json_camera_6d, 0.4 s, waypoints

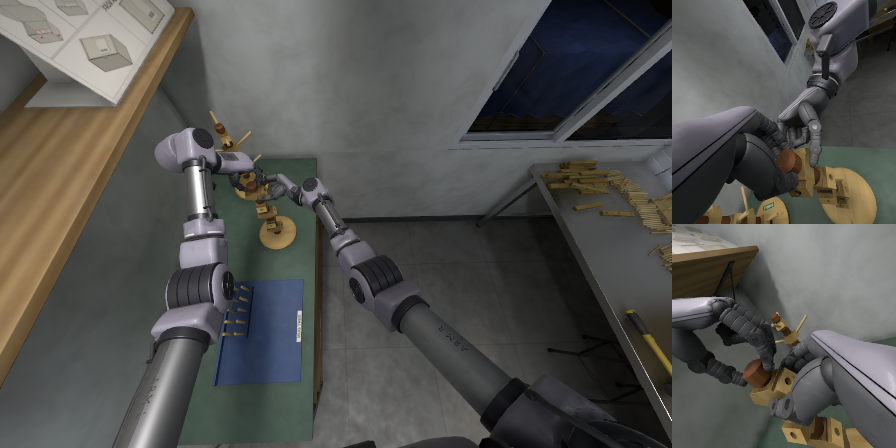R -255 -108 756, -94 30 16, -20 -88 43, 29, tips 15 23 124, 22 67 125, 5 67 125, -11 40 64, -27 38 58. L -270 -123 713, 0 44 90, -77 57 -28, 28, tips 14 -25 124, 23 -70 126, 5 -68 125, -12 -43 55, -28 -40 51. Base. Camera 964, 0 -44 -90
{"right": {"position": [-0.255, -0.108, 0.756], "rotation": [-0.270, -0.375, -0.887, -0.202, -0.878, 0.433], "gripper": 0.029, "thumb": [0.015, 0.023, 0.124], "index": [0.022, 0.067, 0.125], "middle": [0.005, 0.067, 0.125], "ring": [-0.011, 0.040, 0.064], "little": [-0.027, 0.038, 0.058]}, "left": {"position": [-0.270, -0.123, 0.713], "rotation": [0.633, 0.696, -0.339, -0.774, 0.569, -0.279], "gripper": 0.028, "thumb": [0.014, -0.025, 0.124], "index": [0.023, -0.070, 0.126], "middle": [0.005, -0.068, 0.125], "ring": [-0.012, -0.043, 0.055], "little": [-0.028, -0.040, 0.051]}, "base": [0.000, 0.000, 0.000]}

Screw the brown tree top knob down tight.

{"right": {"position": [-0.255, -0.108, 0.756], "rotation": [-0.271, -0.376, -0.886, -0.201, -0.878, 0.434], "gripper": 0.013, "thumb": [0.018, 0.054, 0.114], "index": [0.021, 0.051, 0.120], "middle": [0.005, 0.051, 0.119], "ring": [-0.011, 0.040, 0.060], "little": [-0.027, 0.038, 0.054]}, "left": {"position": [-0.270, -0.123, 0.713], "rotation": [0.998, 0.062, -0.026, -0.067, 0.895, -0.441], "gripper": 0.035, "thumb": [0.014, -0.022, 0.124], "index": [0.023, -0.073, 0.126], "middle": [0.005, -0.071, 0.124], "ring": [-0.012, -0.043, 0.055], "little": [-0.028, -0.040, 0.051]}, "base": [0.000, 0.000, 0.000]}
